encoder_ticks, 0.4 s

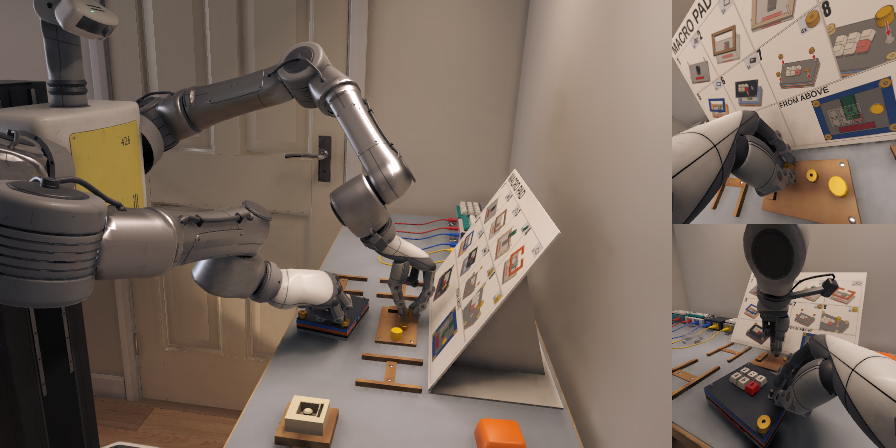R joints 75 65 -83 129 -159 45 -62, 552 -65 45, 16 57 -80, 97 7 25, 3, tips 17 41 134, 26 61 135, 6 60 135, -11 44 71. L joints 111 22 -119 74 -93 61 -73, 693 8 34, 0 0 -100, -87 -50 0, 7, tips 16 -37 134, 26 -59 136, 7 -61 135, -11 -45 62. Torso joints 648. Base. Camera 708 -917 481, -16 94 -30, 98 18 2
2900,2782,1106,3514,235,2554,1338,3,17,41,134,26,61,135,6,60,135,-11,44,71,3314,2300,695,2889,987,2746,1214,7,16,-37,134,26,-59,136,7,-61,135,-11,-45,62,648,0,0,2048

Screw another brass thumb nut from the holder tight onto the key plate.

2888,2772,1099,3501,230,2551,1340,25,14,26,136,26,62,135,6,72,141,-11,44,71,3358,2304,703,2910,1057,2855,1321,0,16,-48,131,24,-53,134,7,-57,133,-11,-45,61,647,0,0,2048
